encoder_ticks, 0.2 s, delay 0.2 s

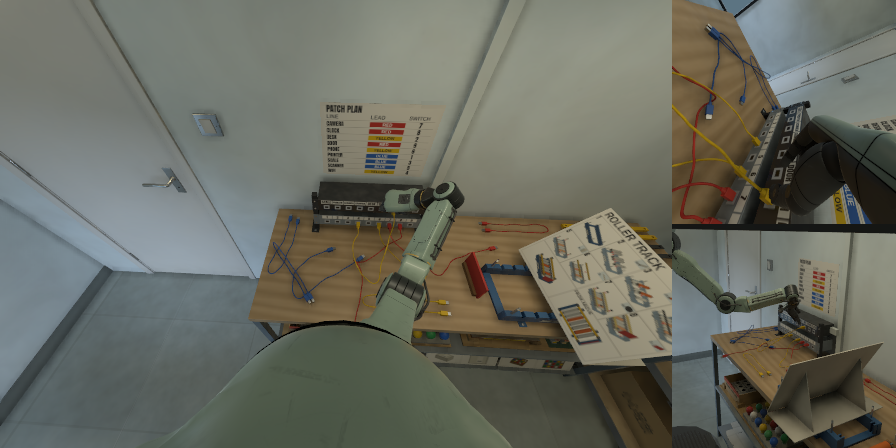R joints 30 39 68 48 -93 -114, 740 -190 200, 52 -2 -85, 12 99 5, 16, tips 19 32 149, 20 82 150, 8 51 87, -13 48 79. Torso joints 764. Base. Head 2 51. Camera 106 3 888, 63 3 -78, 4 -100 0
2387,2493,2818,2600,989,754,16,19,32,149,20,82,150,8,51,87,-13,48,79,764,0,0,2048,2075,2628

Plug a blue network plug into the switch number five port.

2337,2339,3078,2505,1050,935,17,19,31,148,20,82,150,7,52,89,-13,48,79,764,0,0,2048,2075,2628
